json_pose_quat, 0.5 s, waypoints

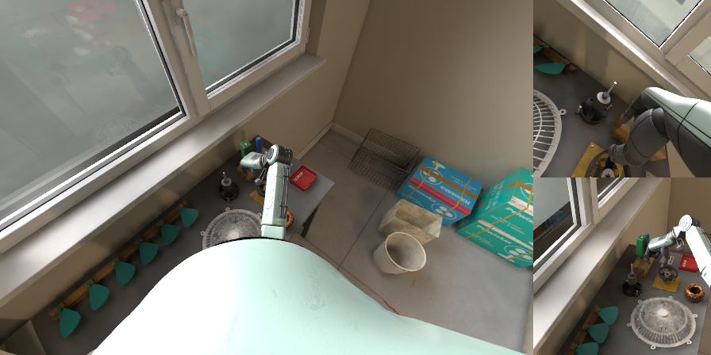R 640 -16 142, 1 1 -100, 75 66 2, 30, tips 20 23 149, 19 92 150, 8 53 89, -13 48 79. Base. Head -8 56. Camera 101 -9 935, 56 -7 -83, -13 -99 0
{"arm": {"position": [0.640, -0.016, 0.142], "rotation": [0.004, 0.410, 0.912, 0.009], "gripper": 0.030, "thumb": [0.020, 0.023, 0.149], "index": [0.019, 0.092, 0.150], "middle": [0.008, 0.053, 0.089], "ring": [-0.013, 0.048, 0.079]}, "base": [0.000, 0.000, 0.000], "head": [-0.132, 0.976]}

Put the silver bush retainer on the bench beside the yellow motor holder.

{"arm": {"position": [0.627, -0.080, 0.114], "rotation": [0.007, 0.409, 0.912, 0.017], "gripper": 0.021, "thumb": [0.020, 0.029, 0.149], "index": [0.020, 0.083, 0.150], "middle": [0.007, 0.053, 0.089], "ring": [-0.013, 0.048, 0.080]}, "head": [-0.134, 0.977]}
